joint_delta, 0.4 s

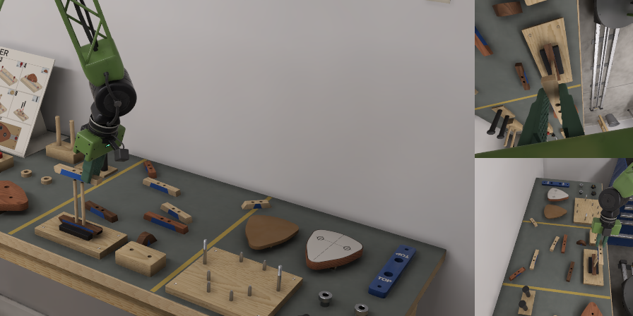R joints -2 27 129 37 31 -128, 636 90 163, -4 31 -95, -99 -11 0, 17. Torso joints 684. Base. Camera -346 -1028 883, 74 53 -41, 60 -80 4

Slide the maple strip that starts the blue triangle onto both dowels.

R500520508529479465483 B500500500
